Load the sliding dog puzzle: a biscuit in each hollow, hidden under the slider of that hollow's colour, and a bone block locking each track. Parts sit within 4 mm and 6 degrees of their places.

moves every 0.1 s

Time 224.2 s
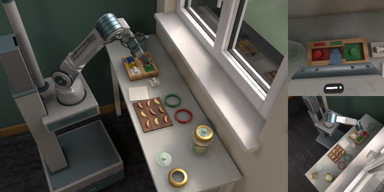C546 R502758583548587515529500404000e459652507

R495473507500500500536
R489479514500500501500e491492503
R483488521500500502500e499498510
R481495524499500502500e503502515
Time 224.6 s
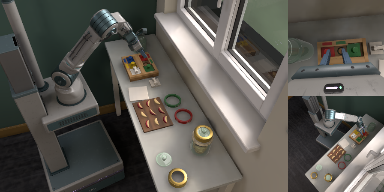C546 R498749588547587515529501404036e455649508

R483497522499500502500
R490502516
R497506509
R501506504
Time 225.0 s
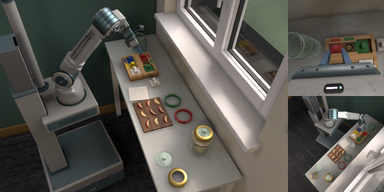C546 R494750595545588514529500404036e457650514

hold
R501501500
hold
hold
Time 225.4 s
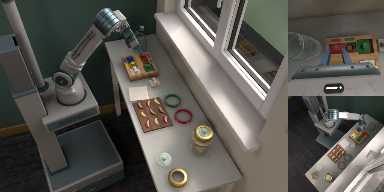C546 R494751595545588514529500404036e457651514

hold
R502503500
R505507501
R507512502
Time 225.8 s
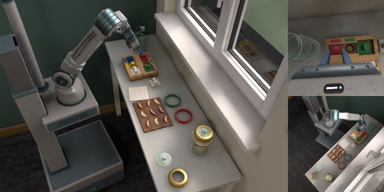C546 R495752595545588514529500404036e458651515

R509515503
R508515502
R506512502
R504507501
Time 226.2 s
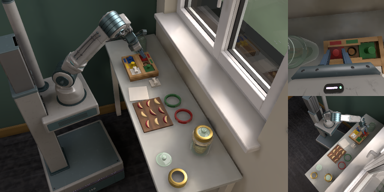C546 R498758596545588514529500404036e463655517

hold
hold
R500500500500500500482
hold
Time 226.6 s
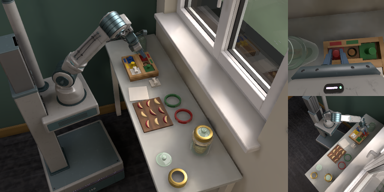C546 R499758596545588514529500404023e463656517

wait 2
R500500499
R501500496
R502500493
R504500487
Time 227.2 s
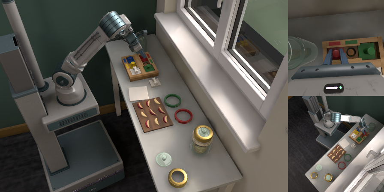C546 R499758595545588514529500404023e463655516

R506500482
R507500478e497497482
R507500479
R505501483
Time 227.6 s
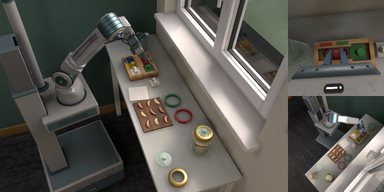C546 R502758587545588514529500404023e461654510

R503501487
R502501492
R502501496
hold
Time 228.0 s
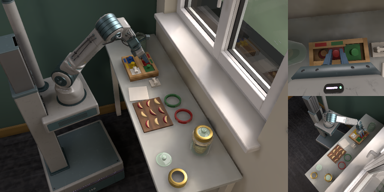C546 R502758583545588514529500404023e460653507

hold
R501500500500500500510
hold
R500500500
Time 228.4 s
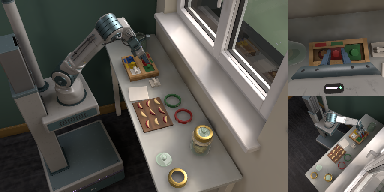C546 R503758583545588514529500404033e460653507

hold
R499498500
R499494500
R498489499
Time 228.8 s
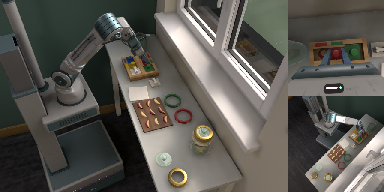C546 R502757583545588514529500404033e459652507

R497483499
R497482503
R497485512500500499500
R496492520500500498467
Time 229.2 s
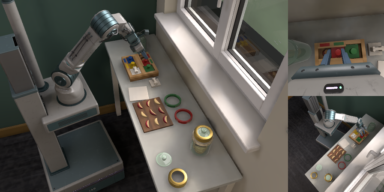C546 R501750586546588514529500404033e456649507

R496497526501500498500e507505517
R496506523501500498500e512509517
R498517517
R499523509
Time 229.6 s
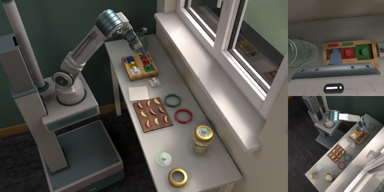C546 R500753594548587515529500404000e459652514

R500524504
R500520500
R500515499
R500508500
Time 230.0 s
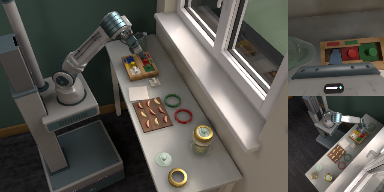C546 R500761595548587515529500404000e464656517

R500504500
R500502500
R500502500
R500502500
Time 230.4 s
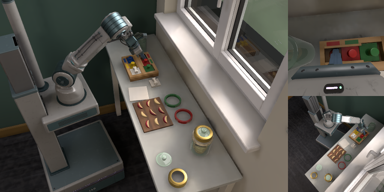C546 R500763595548587515529500404000e465657518

hold
R499500500
R498500501
R497500501
R497500502
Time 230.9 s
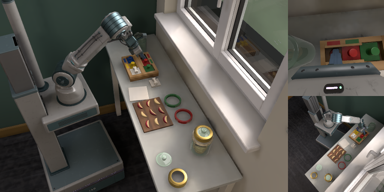C546 R499763595548587515529500404000e464657518

R497500501
hold
R499499500
R500496500
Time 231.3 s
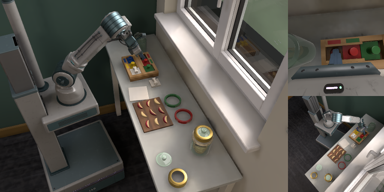C546 R498763595548587515529500404000e464657519

R500489500
R500482500e492492493
R500477498e489489490
R500473496e485486488
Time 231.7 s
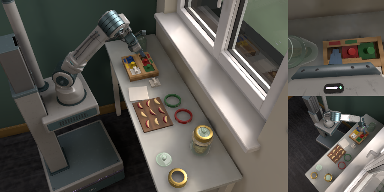C546 R498758595548587515529500404000e461654516

R500475489500500500536
R499483479499500501500
R498491472499500502500
R498496472499500503500
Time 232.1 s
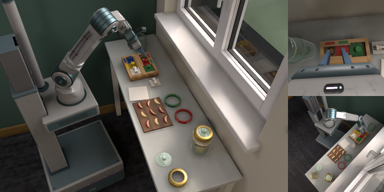C546 R498749588547587514529500404036e454648509

R500500479
R502504488
R502506496
R502505499
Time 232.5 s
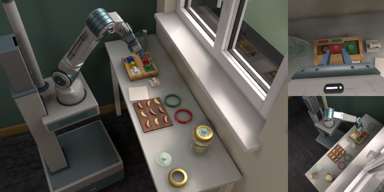C546 R498750582545588514529500404036e452646505

hold
hold
hold
R500500505500500500464
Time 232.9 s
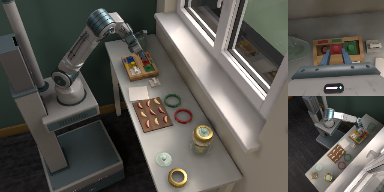C546 R498750582545588514529500404036e452647506

R501501511
R501501520501500499500e511508511
R502502526501500498500e514510517
R501508528501500498500e516512522
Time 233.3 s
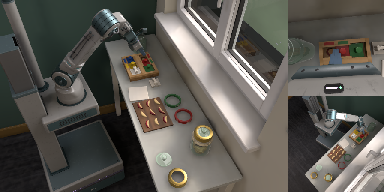C546 R499751590547587515529500404000e456650510

R501515526500500498500e517514523
R501521515
R500523506
R500519500
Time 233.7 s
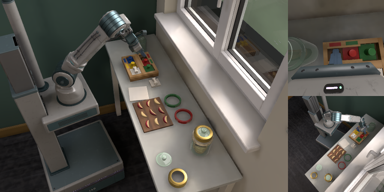C546 R499760596548587514529500404000e463655518

R499514500
R500508500
R500504500
R500502500
